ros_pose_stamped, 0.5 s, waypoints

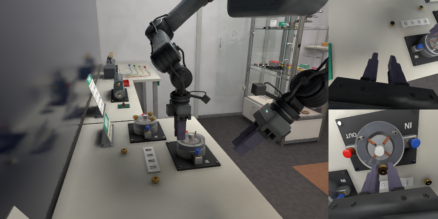R 355 -6 932, 0 0 -100, 22 97 0, 22. L 331 263 1007, 55 -38 -74, -58 -82 -1, 26. Base. Camera 742 681 1299, -41 -85 -33, -90 43 -1
right_pose: {position: {x: 0.3545, y: -0.0064, z: 0.9321}, orientation: {x: -0.113, y: -0.994, z: 0.001, w: 0.000}}
right_gripper: {position: 0.0222}
left_pose: {position: {x: 0.3310, y: 0.2635, z: 1.0070}, orientation: {x: 0.889, y: -0.283, z: 0.343, w: 0.105}}
left_gripper: {position: 0.0257}
base: {forward: 0.0000, left: 0.0000, turn_left: 0.000}

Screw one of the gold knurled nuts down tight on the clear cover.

right_pose: {position: {x: 0.3547, y: -0.0065, z: 0.9311}, orientation: {x: -0.141, y: -0.990, z: -0.002, w: 0.000}}
right_gripper: {position: 0.0000}
left_pose: {position: {x: 0.3308, y: 0.2634, z: 1.0066}, orientation: {x: 0.889, y: -0.283, z: 0.343, w: 0.105}}
